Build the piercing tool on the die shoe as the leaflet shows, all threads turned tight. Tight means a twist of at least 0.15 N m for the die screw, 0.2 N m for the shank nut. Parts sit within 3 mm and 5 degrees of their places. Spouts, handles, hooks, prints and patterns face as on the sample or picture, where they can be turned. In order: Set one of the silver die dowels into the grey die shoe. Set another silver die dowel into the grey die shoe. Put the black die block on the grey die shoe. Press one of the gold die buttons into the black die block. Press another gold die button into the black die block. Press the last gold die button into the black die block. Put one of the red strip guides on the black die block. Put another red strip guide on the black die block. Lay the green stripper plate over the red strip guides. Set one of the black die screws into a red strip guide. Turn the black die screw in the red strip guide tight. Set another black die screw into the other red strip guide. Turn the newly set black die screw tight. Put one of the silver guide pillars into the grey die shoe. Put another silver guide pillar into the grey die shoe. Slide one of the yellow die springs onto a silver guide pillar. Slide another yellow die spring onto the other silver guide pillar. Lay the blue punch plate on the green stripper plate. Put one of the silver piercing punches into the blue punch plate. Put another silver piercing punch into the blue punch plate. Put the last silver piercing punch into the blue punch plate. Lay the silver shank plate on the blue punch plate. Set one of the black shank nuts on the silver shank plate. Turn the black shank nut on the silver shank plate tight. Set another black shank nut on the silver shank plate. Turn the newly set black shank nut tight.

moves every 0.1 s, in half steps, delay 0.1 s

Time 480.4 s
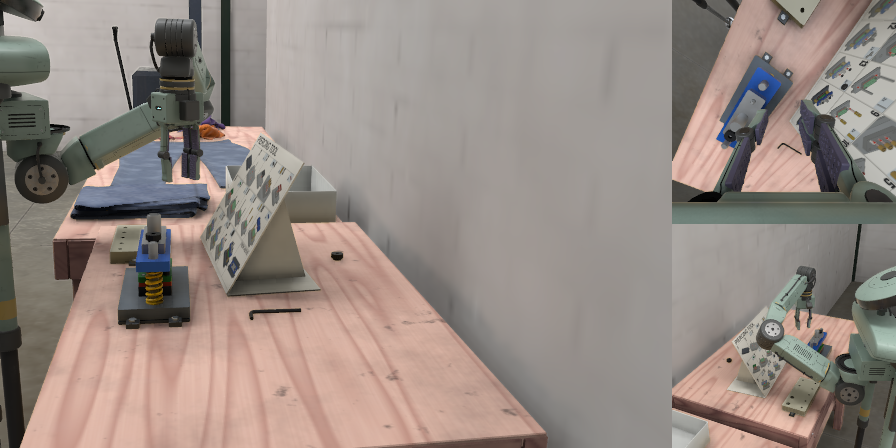C514 R426566603500600500566500575041e415542684

R518496574502464501500
R521498588500466500500
R522500599500470500500
R522500607500470500500e458508580
R518500609502472501500
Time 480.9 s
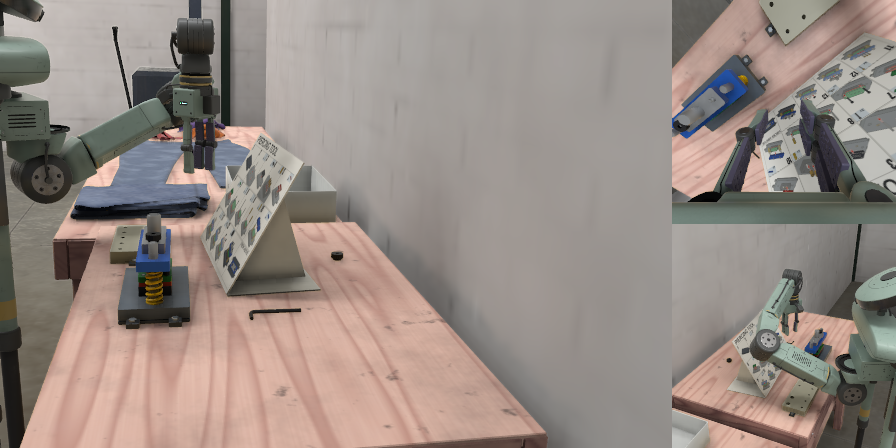C514 R431565625500600500540500592041e408543701

R514498611502470501500e437494578
R509498607502470501500e428486574
R504498608503470500500e427492568
R500500610501470498500e435508564
R497502611500468500500e433510560
